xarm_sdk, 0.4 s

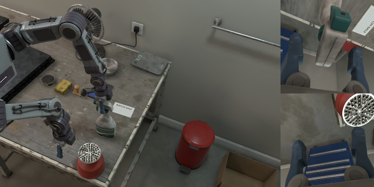R 368 13 317, 0 0 -100, 0 100 0, 72. L 385 318 254, 15 3 -99, -18 98 0, 72. Base. Camera 801 -437 1322, -20 63 -75, 92 39 7
right.set_servo_cartesian([367.6, 13.2, 317.5, -180.0, 0.1, -180.0])
right.set_gripper_position(850)
left.set_servo_cartesian([384.7, 318.2, 254.2, -180.0, 8.8, -169.8])
left.set_gripper_position(850)
base.move(0.0, 0.0, 0.0)

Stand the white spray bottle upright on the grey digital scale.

right.set_servo_cartesian([367.7, 13.1, 317.4, -180.0, 0.1, -180.0])
left.set_servo_cartesian([384.8, 318.1, 248.3, -179.9, 8.9, -169.8])
